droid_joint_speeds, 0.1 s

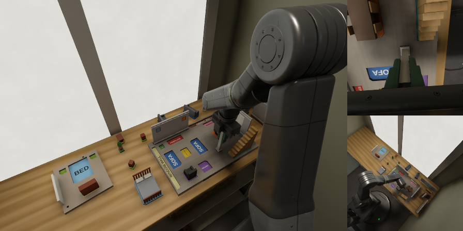R joints 21 34 100 -1 46 73, 433 -214 103, 0 -1 -100, -100 5 0, 13. Torso joints 445. Base. Camera 123 221 731, 60 -38 -70, -55 -84 -2

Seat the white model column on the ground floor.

[0.00, 0.03, 0.02, 0.00, -0.05, 0.00, 0.93, 0.000, 0.000, 0.000, 0.00]
